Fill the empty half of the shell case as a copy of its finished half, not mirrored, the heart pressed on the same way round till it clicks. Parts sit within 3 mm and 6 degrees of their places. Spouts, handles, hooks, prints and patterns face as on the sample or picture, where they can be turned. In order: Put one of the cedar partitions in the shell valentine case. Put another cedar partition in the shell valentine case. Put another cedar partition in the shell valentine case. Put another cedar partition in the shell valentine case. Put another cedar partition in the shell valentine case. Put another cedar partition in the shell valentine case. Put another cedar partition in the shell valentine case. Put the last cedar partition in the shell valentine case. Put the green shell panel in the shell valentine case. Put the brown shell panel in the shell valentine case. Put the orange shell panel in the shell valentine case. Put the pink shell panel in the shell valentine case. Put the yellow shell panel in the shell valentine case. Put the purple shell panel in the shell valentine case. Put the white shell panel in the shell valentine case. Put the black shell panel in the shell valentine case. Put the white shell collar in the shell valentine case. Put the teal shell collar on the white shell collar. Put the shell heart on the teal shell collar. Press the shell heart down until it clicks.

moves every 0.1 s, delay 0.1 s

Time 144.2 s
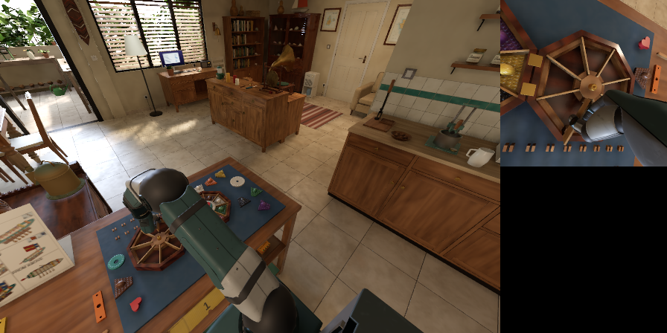C538 R386676380477569569503571430000t538551617i521546620m505540564e451567321

R500508500
R500505501500500500500
R500502502
R499501502
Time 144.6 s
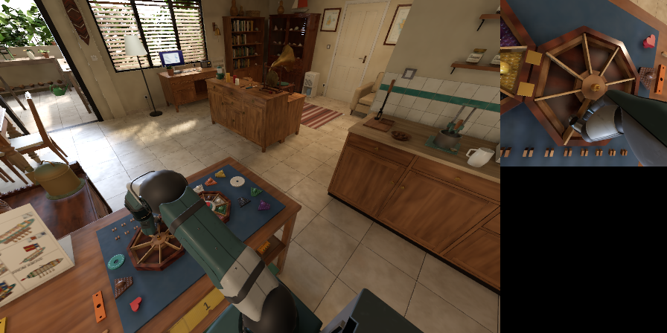C538 R386680380477569569503571430000t538551617i521546620m505540564e450569322

R499501502
R500503502
R500505501
R500506500
